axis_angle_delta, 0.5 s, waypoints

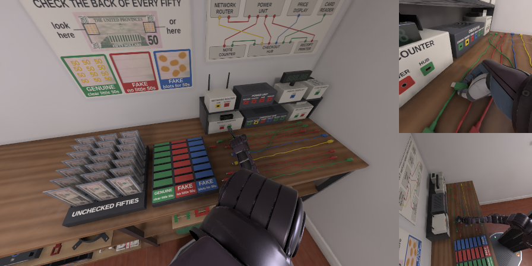R 267 -647 13, 56 -32 -76, -49 -87 0, 3, tips 12 27 105, 13 50 105, 5 36 57, -8 34 52, -17 33 47. Base. Head -52 45. Camera 99 -67 624, 44 -56 -71, -79 -61 0

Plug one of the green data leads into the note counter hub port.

position: 0.0 0.0 2.0; rotation: 0.10 0.01 -1.00 1.0; gripper: 0.0; thumb: 0.3 2.1 -0.8; index: 0.4 -2.1 -0.9; middle: 0.0 0.1 -0.4; ring: 0.0 0.1 -0.4; little: 0.0 0.1 -0.3
base: 0.0 0.0 0.0
head: 0.1 0.0
